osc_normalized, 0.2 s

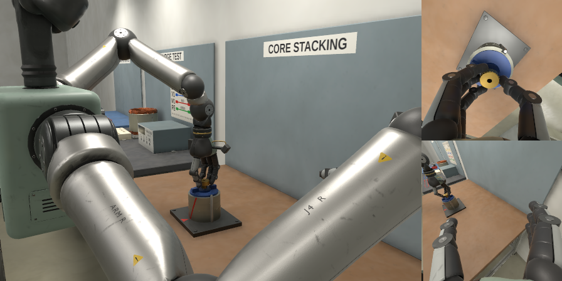R 527 -444 301, 61 72 -33, 75 -66 -4, 126, tips 0 -75 145, 23 74 147, 0 74 147, -23 74 147. L 515 124 137, 1 0 -100, -92 -40 -1, 31, tips 0 21 145, 23 -16 145, 0 -28 147, -23 -14 145. Base. Camera -36 -800 499, 52 83 -21, 85 -53 -1

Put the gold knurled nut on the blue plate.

[0.000, 0.000, 0.000, 0.000, 0.000, 0.000, -1.00, 0.000, 0.000, 0.000, 0.000, 0.000, 0.000, 0.000, 0.000, 0.000, 0.000, 0.000, 0.000, 0.013, 0.007, 0.007, 0.002, -0.006, 0.018, 0.48, 0.000, 0.019, 0.006, 0.000, -0.014, 0.001, 0.000, -0.038, 0.006, 0.000, 0.000, 0.000, 0.000, 0.000, 0.000]
